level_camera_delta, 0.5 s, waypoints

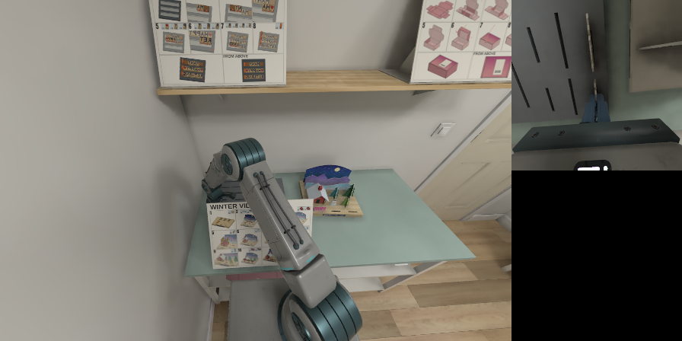R -192 773 507, 0 100 0, 3 0 -100, 2. Base. Head -3 43. Camera 809, 0 68 73, 100 0 0

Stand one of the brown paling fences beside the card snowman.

R501475500500500500498 B500500500
